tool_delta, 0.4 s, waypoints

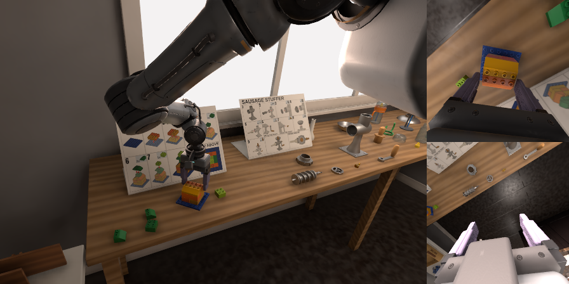R 663 50 793, 0 100 0, 100 0 9, 94. L -42 531 688, 0 100 0, -94 0 35, 75. Base. Camera 595, 2 46 89, 100 -5 0

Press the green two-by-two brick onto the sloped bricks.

R500500501 L526512470500500500500 B500500500
